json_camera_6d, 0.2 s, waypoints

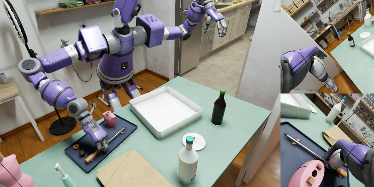R -179 251 816, 5 86 50, 77 29 -57, 4, tips 15 37 124, 24 56 126, 6 56 125, -10 41 64. L 438 -364 1036, 9 83 54, -53 -42 74, 96, tips 15 12 123, 21 -106 124, 4 -106 125, -13 -107 122. Base. Camera 661, -9 -83 -55
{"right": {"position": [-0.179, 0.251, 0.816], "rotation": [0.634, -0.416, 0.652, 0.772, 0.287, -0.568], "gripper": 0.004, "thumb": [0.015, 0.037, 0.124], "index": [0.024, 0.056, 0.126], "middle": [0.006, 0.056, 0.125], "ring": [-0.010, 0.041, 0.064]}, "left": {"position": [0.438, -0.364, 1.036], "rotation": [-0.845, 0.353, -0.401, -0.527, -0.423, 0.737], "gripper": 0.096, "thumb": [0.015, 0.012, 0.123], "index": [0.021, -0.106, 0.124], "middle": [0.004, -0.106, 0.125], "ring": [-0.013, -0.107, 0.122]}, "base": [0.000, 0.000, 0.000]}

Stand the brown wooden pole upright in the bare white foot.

{"right": {"position": [-0.179, 0.249, 0.815], "rotation": [0.629, -0.413, 0.658, 0.776, 0.282, -0.564], "gripper": 0.000, "thumb": [0.017, 0.052, 0.119], "index": [0.022, 0.048, 0.123], "middle": [0.006, 0.051, 0.123], "ring": [-0.010, 0.041, 0.062]}, "left": {"position": [0.438, -0.364, 1.036], "rotation": [-0.845, 0.355, -0.401, -0.527, -0.426, 0.735], "gripper": 0.096, "thumb": [0.015, 0.012, 0.123], "index": [0.021, -0.106, 0.124], "middle": [0.004, -0.106, 0.125], "ring": [-0.013, -0.107, 0.122]}, "base": [0.000, 0.000, 0.000]}
